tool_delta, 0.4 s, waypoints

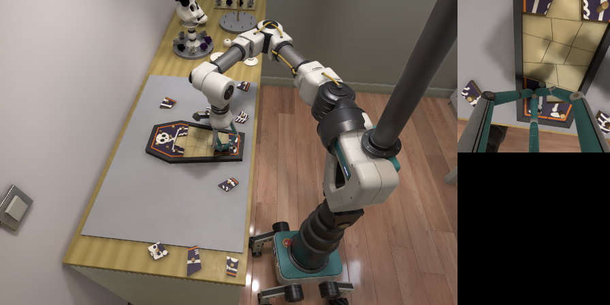R -31 866 669, 0 100 0, 46 0 89, 6, tips 0 -8 198, 8 5 198, -8 6 198. Base. Camera 920, 0 80 60, 100 1 0

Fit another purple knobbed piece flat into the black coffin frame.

R498499510500500500506t500516494i480490491m522485489 B500500500
